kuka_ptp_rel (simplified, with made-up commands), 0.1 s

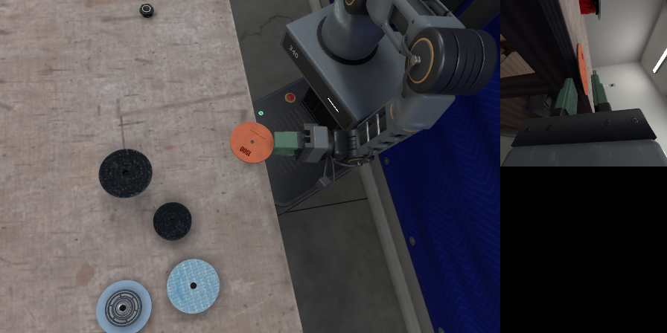R joints -60 56 130 -88 88 -84, 359 140 4, 84 -54 -3, 3 -2 100, 26. Torso joints 539. Camera 687 328 799, -28 -20 -94, -83 54 14

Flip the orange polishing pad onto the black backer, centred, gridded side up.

PTP_REL {A1 0.52, A2 -0.02, A3 0.01, A4 -0.51, A5 0.05, A6 -0.02}
GRIP(0.0)
